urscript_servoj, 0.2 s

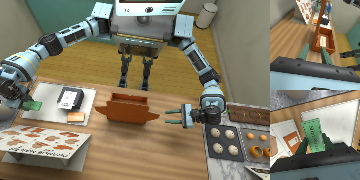R joints 118 48 -77 40 -100 98 -101, 608 -557 115, -1 0 -100, -100 -3 1, 49. L joints 93 43 -44 76 -61 82 -61, 595 199 190, 0 -88 -48, -100 -1 2, 40. Torso joints 379. Base. Camera 874 2 898, -50 1 -86, -12 99 8
servoj([2.0559, 0.8379, -1.3455, 0.6917, -1.7427, 1.7044, -1.7610]) # right
rq_move(141) # right
servoj([1.6181, 0.7419, -0.7642, 1.3308, -1.0628, 1.4386, -1.0567]) # left
rq_move(162) # left
set_torso([0.379])
set_base([0.000, 0.000, 0.0000])

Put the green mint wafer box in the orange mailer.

servoj([2.0524, 0.8473, -1.3438, 0.7157, -1.7402, 1.7053, -1.7465]) # right
rq_move(164) # right
set_base([0.000, 0.000, 0.0003])
